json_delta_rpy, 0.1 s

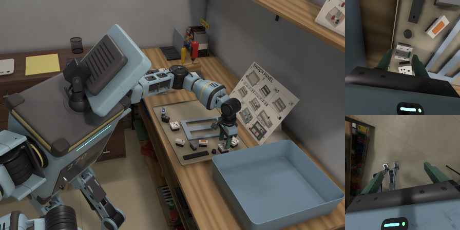R 401 -334 193, 0 0 -100, 0 -100 0, 110. L 464 537 62, 0 1 -100, -79 62 0, 54. Base. Camera 818 -557 1027, -42 69 -59, 84 54 4

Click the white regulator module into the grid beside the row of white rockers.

{}
